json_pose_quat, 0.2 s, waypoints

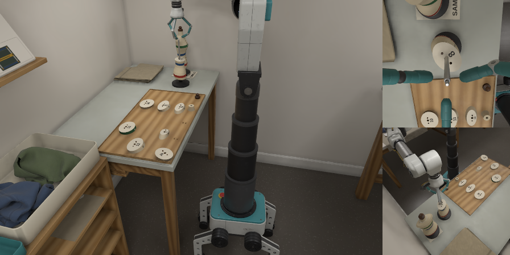R 430 -656 1092, 0 0 -100, -77 64 0, 40, tips 0 -26 167, 23 13 167, -23 13 167. Base. Camera 44 1159 1652, 15 -83 -55, -99 -16 -3
{"arm": {"position": [0.430, -0.656, 1.092], "rotation": [0.001, 0.423, -0.906, -0.002], "gripper": 0.040, "thumb": [0.000, -0.026, 0.167], "index": [0.023, 0.013, 0.167], "middle": [-0.023, 0.013, 0.167]}, "base": [0.000, 0.000, 0.000]}

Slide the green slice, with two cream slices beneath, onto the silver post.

{"arm": {"position": [0.431, -0.656, 1.120], "rotation": [0.001, 0.423, -0.906, -0.003], "gripper": 0.041, "thumb": [0.000, -0.027, 0.167], "middle": [-0.023, 0.014, 0.167]}}
